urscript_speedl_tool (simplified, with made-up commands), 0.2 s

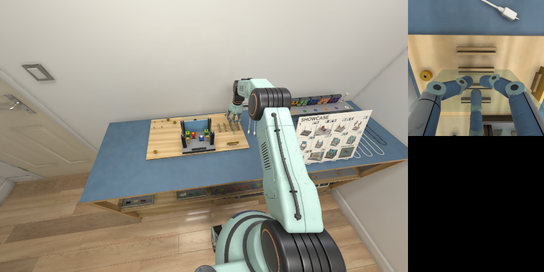R 200 681 651, 0 100 -1, -37 -1 -93, 14, tips 0 -14 147, 14 8 146, -13 8 147. Base. Head -7 53. Camera 764, 0 80 60, 100 0 0

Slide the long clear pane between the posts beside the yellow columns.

speedl(in_tool([0.000, 0.000, 0.000, 0.00, 0.00, 0.00]), a=5)
rq_move(244)
set_thumb([0.000, 0.014, 0.000])
set_index([-0.010, -0.005, 0.000])
set_middle([0.010, -0.007, 0.000])
set_base([0.000, 0.000, 0.00])
set_head([0.00, 0.00])
